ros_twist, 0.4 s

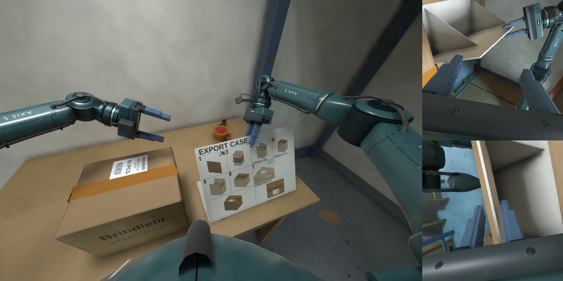R 502 -179 250, -53 30 -79, 85 22 -48, 22. L 488 122 332, 3 -91 -42, 1 -42 91, 80. Base. Head -4 41. Camera 113 -6 599, 75 -5 -66, -7 -100 0

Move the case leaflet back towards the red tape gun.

right_twist: {linear: {x: 0.000, y: 0.000, z: 0.000}, angular: {x: 0.00, y: 0.00, z: 0.00}}
right_gripper: {position: 0.040}
left_twist: {linear: {x: 0.000, y: 0.000, z: 0.000}, angular: {x: 0.00, y: 0.00, z: 0.00}}
left_gripper: {position: 0.080}
cmd_vel: {linear: {x: 0.000, y: 0.000}, angular: {z: 0.000}}
head: {pan: 0.00, tilt: 0.00}
